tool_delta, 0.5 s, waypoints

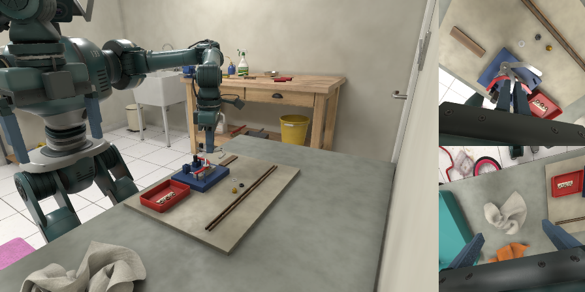R -262 147 409, 0 100 0, 56 0 83, 110. L -37 298 735, -3 100 3, -12 2 -99, 7. Base. Camera 413, -1 37 93, 100 3 0

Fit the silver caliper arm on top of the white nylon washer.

R500500500 L456527514499504500493 B500500500
